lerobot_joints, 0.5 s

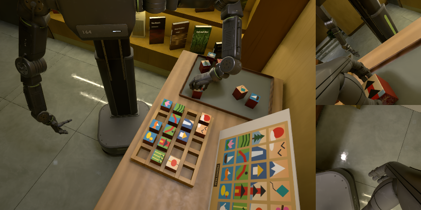R joints 5 32 -57 28 107 -33 11, 179 -331 549, -40 68 -61, 43 -45 -78, 81, tips 13 -10 103, 18 89 104, 3 90 105, -11 90 102, -24 88 86. L joints 86 100 -122 105 120 -68 -118, 242 422 917, 0 0 -100, 30 96 0, 42, tips 13 -11 105, 20 -66 106, 5 -66 106, -8 -34 56, -18 -33 50. Torso joints 816. Base. Camera 818 113 1608, -58 11 -81, 13 99 4
{"right_j1.pos": 5.5, "right_j2.pos": 31.8, "right_j3.pos": -57.3, "right_j4.pos": 27.9, "right_j5.pos": 106.9, "right_j6.pos": -33.3, "right_j7.pos": 10.5, "right_grip.pos": 100, "right_thumb_x.pos": 12.5, "right_thumb_y.pos": -10.4, "right_thumb_z.pos": 103.3, "right_index_x.pos": 17.7, "right_index_y.pos": 89.0, "right_index_z.pos": 104.3, "right_middle_x.pos": 3.3, "right_middle_y.pos": 89.6, "right_middle_z.pos": 105.3, "right_ring_x.pos": -10.5, "right_ring_y.pos": 90.0, "right_ring_z.pos": 102.2, "right_little_x.pos": -23.7, "right_little_y.pos": 87.9, "right_little_z.pos": 85.7, "left_j1.pos": 86.2, "left_j2.pos": 99.6, "left_j3.pos": -121.8, "left_j4.pos": 105.2, "left_j5.pos": 120.1, "left_j6.pos": -68.0, "left_j7.pos": -118.3, "left_grip.pos": 52, "left_thumb_x.pos": 12.6, "left_thumb_y.pos": -11.0, "left_thumb_z.pos": 104.7, "left_index_x.pos": 20.0, "left_index_y.pos": -65.6, "left_index_z.pos": 105.5, "left_middle_x.pos": 4.9, "left_middle_y.pos": -65.6, "left_middle_z.pos": 105.7, "left_ring_x.pos": -8.2, "left_ring_y.pos": -33.5, "left_ring_z.pos": 55.6, "left_little_x.pos": -18.1, "left_little_y.pos": -32.9, "left_little_z.pos": 49.7, "t1.pos": 815.6, "forward.pos": 0.0, "left.pos": 0.0, "turn_left.pos": 0.0}

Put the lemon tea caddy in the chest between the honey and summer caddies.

{"right_j1.pos": 5.6, "right_j2.pos": 31.3, "right_j3.pos": -57.0, "right_j4.pos": 27.0, "right_j5.pos": 107.1, "right_j6.pos": -33.5, "right_j7.pos": 9.8, "right_grip.pos": 100, "right_thumb_x.pos": 12.5, "right_thumb_y.pos": -10.3, "right_thumb_z.pos": 103.3, "right_index_x.pos": 17.8, "right_index_y.pos": 89.0, "right_index_z.pos": 104.3, "right_middle_x.pos": 3.3, "right_middle_y.pos": 89.6, "right_middle_z.pos": 105.3, "right_ring_x.pos": -10.6, "right_ring_y.pos": 89.9, "right_ring_z.pos": 102.2, "right_little_x.pos": -23.7, "right_little_y.pos": 87.8, "right_little_z.pos": 85.8, "left_j1.pos": 85.1, "left_j2.pos": 105.4, "left_j3.pos": -109.3, "left_j4.pos": 111.3, "left_j5.pos": 120.5, "left_j6.pos": -75.1, "left_j7.pos": -108.1, "left_grip.pos": 30, "left_thumb_x.pos": 13.7, "left_thumb_y.pos": -32.2, "left_thumb_z.pos": 101.5, "left_index_x.pos": 18.7, "left_index_y.pos": -55.2, "left_index_z.pos": 104.1, "left_middle_x.pos": 5.0, "left_middle_y.pos": -55.3, "left_middle_z.pos": 103.2, "left_ring_x.pos": -8.1, "left_ring_y.pos": -33.5, "left_ring_z.pos": 51.2, "left_little_x.pos": -17.5, "left_little_y.pos": -32.9, "left_little_z.pos": 46.2, "t1.pos": 816.3, "forward.pos": 0.0, "left.pos": 0.0, "turn_left.pos": 0.0}
